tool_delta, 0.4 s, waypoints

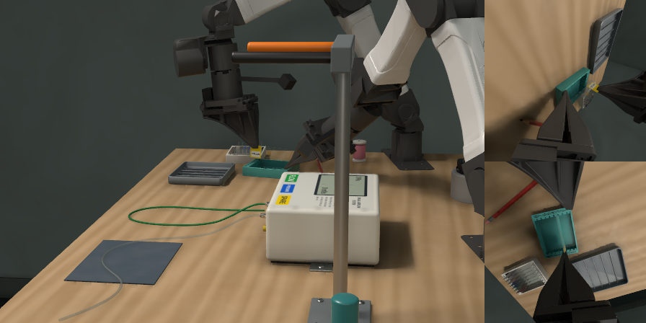R 20 322 1528, 10 99 -5, -37 -1 -93, 0. L 85 356 1477, -57 65 50, -51 -76 40, 0. Camera 1184, 0 23 97, 100 1 0

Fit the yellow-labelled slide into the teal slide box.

R500501506500500500500 L499501502496499499500
